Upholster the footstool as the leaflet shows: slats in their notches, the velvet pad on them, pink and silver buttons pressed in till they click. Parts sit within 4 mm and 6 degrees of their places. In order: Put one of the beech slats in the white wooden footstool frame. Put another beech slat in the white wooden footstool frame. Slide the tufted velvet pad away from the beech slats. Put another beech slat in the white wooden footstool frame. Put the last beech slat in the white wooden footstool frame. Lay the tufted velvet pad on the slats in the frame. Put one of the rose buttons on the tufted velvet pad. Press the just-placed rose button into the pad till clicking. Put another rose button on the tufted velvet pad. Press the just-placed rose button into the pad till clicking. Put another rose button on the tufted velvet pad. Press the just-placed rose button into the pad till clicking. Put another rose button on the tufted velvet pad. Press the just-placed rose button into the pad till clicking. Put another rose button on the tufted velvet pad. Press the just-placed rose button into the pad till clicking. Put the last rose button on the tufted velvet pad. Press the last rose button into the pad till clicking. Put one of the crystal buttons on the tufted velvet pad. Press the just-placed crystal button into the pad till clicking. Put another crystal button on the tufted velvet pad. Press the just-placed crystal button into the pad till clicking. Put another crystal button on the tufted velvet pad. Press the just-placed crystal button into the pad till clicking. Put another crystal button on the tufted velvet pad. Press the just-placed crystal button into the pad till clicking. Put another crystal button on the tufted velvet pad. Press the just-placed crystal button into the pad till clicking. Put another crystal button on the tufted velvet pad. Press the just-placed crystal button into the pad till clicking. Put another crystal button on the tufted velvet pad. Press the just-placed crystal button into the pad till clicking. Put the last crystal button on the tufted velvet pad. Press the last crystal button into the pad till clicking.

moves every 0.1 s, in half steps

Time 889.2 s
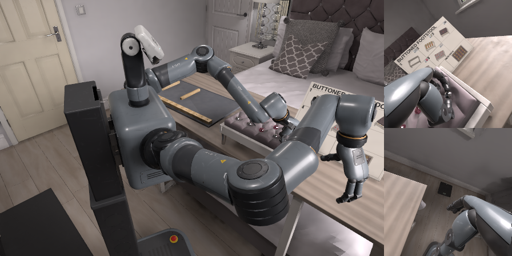C534 R599628381484590541535544417096t517487622i529602625m506607624r482607621e524581326 L591653453500600500411500454007t517470607i525439609m506455563r486457556e505584506

L500504500
hold
hold
hold
Lt501496499i499504498
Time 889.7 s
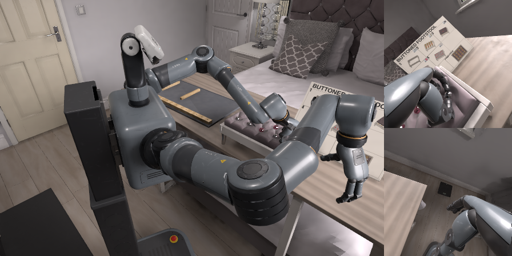C534 R599628381484590541535544417096t517487622i529602625m506607624r482607621e524581326 L591654453500600500411500454007t517470607i525439609m506455563r486457556e505585506

L500502500t499500500i500501500
Lt500501500i500499500
L500502500502500501500t500502500i500498500
Lt501502500i500498500
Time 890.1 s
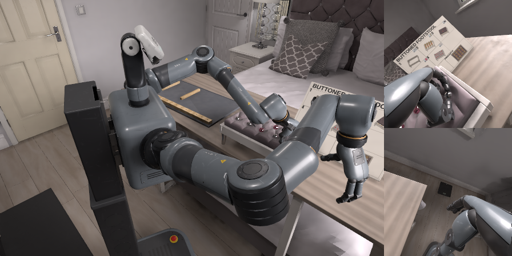C534 R599628381484590541535544417096t517487622i529602625m506607624r482607621e524581326 L591654453500600500411500454009t517472608i525437609m506455563r486457556e505585505

L500498500t500503500i500497499
L500488500t500504500i500495500m500501504r500502504
L500480500t500502500m500502507r500503506
L508482505m500502507r500502507
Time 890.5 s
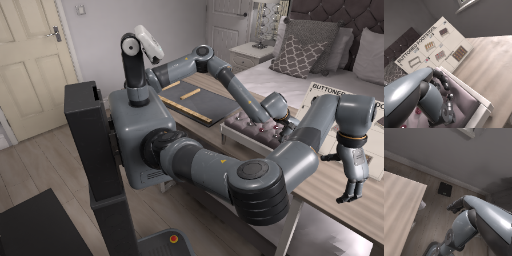C534 R599628381484590541535544417096t517487622i529602625m506607624r482607621e524581326 L591652453500600501411500454015t517476608i526433609m506456567r487459560e505584505

L517490511m500500506r500501506
L521498511m500499505r500500504
L521506511r500500503
L515516507e504506493
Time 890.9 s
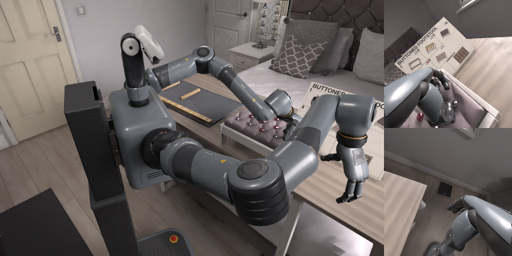C534 R599628381484590541535544417096t517487622i529602625m506607624r482607621e524581326 L595651456500600501411500454015t517475608i526432609m506456574r487460566e506585504

L503522502
L498520499
Lt501501501
hold
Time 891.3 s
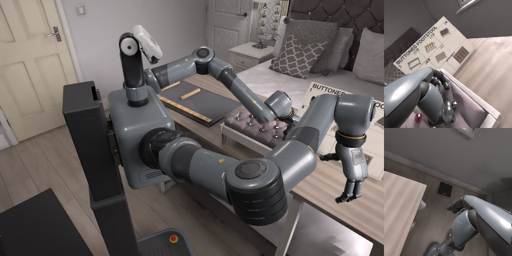C534 R598628381484590541535544417096t517487622i529602625m506607624r482607621e524581326 L595653456500600500411500454014t516474606i526432609m506456574r487460567e506586504

hold
L502516501t502502503
Le504534512
L500518500e508566522
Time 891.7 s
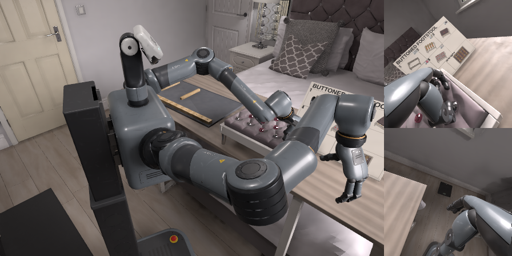C534 R598628381484590541535544417096t517487622i529602625m506607624r482607621e524581326 L595652456500600500411500454014t517475606i526432609m506456574r487460567e506588505

Le506576520
Re499494502 Lt501502503e506580513
L502520497e506584506
Lt501503504e501588498
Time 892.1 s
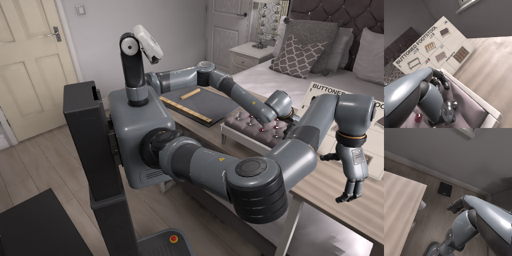C534 R598628381484590541535544417096t517487622i529602625m506607624r482607621e524580326 L595652456500600500411500454014t517475606i526432609m506456574r487460567e507604508

L499520497e500584493
L499508497t502510505i501494500e498560492
L501488498t502518505i501489501
L494462506t502525510i501485509
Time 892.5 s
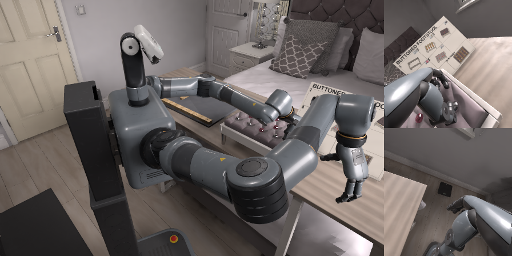C534 R599628381484590541535544417096t517487622i529602625m506607624r482607621e524580326 L596651456499600500411499454023t519481610i526426609m506456574r487460567e507615507

L478438519t500528511i501485514e493466526
L457434541501498498500t499510509e480468549
L436452561500496500500t498499504e462486570
L426472574499496502500e451494580
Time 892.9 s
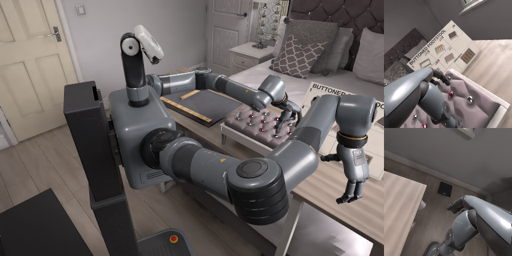C534 R599628381484590541535544417096t517487622i529602625m506607624r482607621e524580326 L587639464501600501412501453051t518501622i527411623m506456574r487460567e503610517

L424482577499494502500t499495501
L424486577499492502500
L424486577501492503500
L421488578501494503500
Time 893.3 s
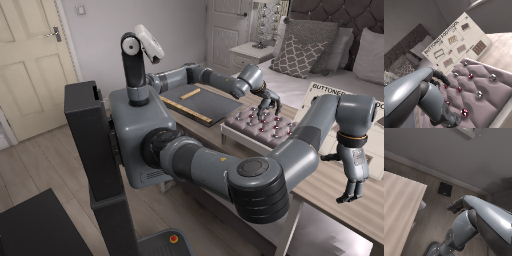C534 R599628381484590541535544417096t517487622i529602625m506607624r482607621e524580326 L572635479501600500414501450046t517496623i527411623m506456574r487460567e489611534

L421488578499494502500
L424488577499492502500e415494554
L424488577501492503500e412484548
L421488578501492503500e401484543
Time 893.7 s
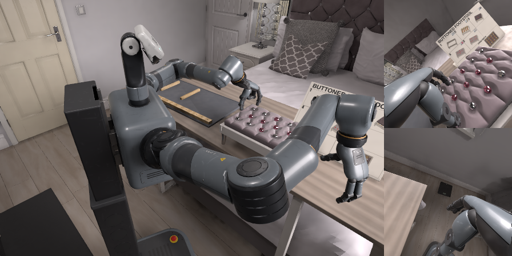C534 R599628381484590541535544417096t517487622i529602625m506607624r482607621e524581326 L553633498501600500417501445046t517496623i527411623m506456574r487460567e470610547

L421488578501492503500e392480538
L421488578499494502500e383474527
L420488579499494502500e375474517
L431490570e386464503
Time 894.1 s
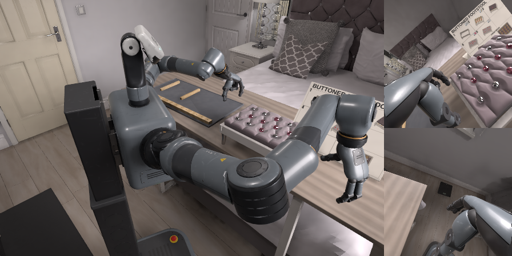C534 R599628381484590541535544417096t517487622i529602625m506607624r482607621e524581326 L536630515500600500420500440046t517496623i527411623m506456574r487460567e443605553

L450492548
L461494534500498500500
L465496532500496500500e438474486
L465496532e450502489
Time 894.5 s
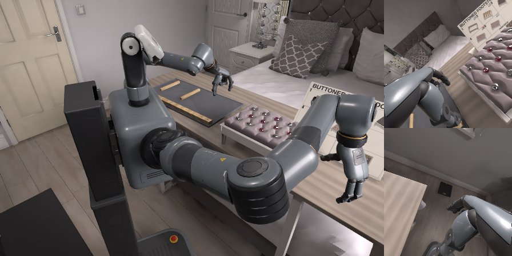C534 R599628381484590541535544417096t517487622i529602625m506607624r482607621e524580326 L526629524501600500421501439046t517496623i527411623m506456574r487460567e425596550

L463496531e453516491
L463496531e463538495
L474498521e475534498
L489500510
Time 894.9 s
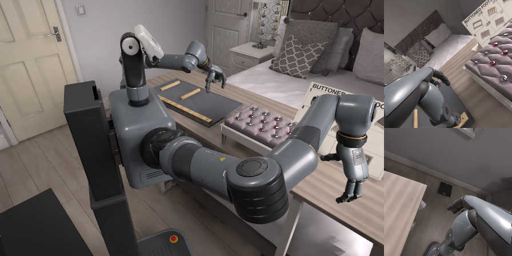C534 R599628381484590541535544417096t517487622i529602625m506607624r482607621e524580326 L520628530500600500421500439046t517496623i527411623m506456574r487460567e417603549

L499500502
hold
hold
hold
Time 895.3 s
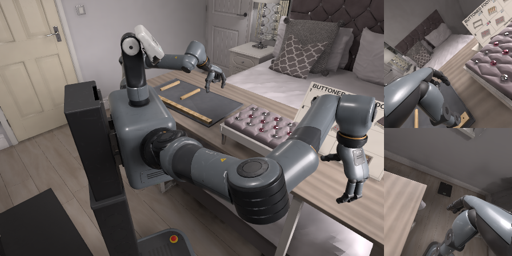C534 R599628381484590541535544417096t517487622i529602625m506607624r482607621e524580326 L519628530500600500421500439046t517496623i527411623m506456574r487460567e417603549

hold
hold
hold
hold
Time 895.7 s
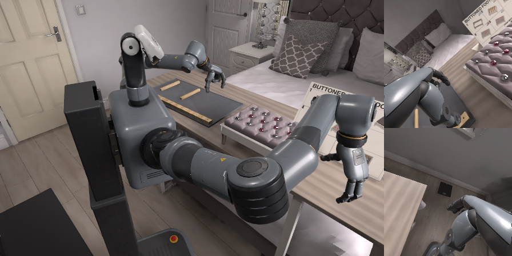C534 R599628381484590541535544417096t517487622i529602625m506607624r482607621e524580326 L519628530500600500421500439046t517496623i527411623m506456574r487460567e417603549

hold
hold
hold
hold
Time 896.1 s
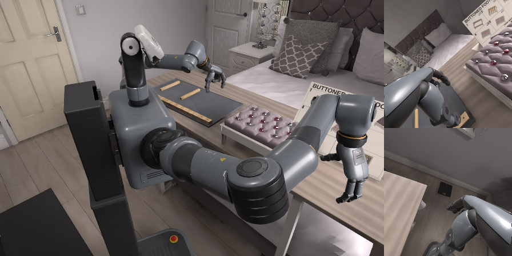C534 R599628381484590541535544417096t517487622i529602625m506607624r482607621e524580326 L519628531500600500421500439046t517496623i527411623m506456574r487460567e417603549

done
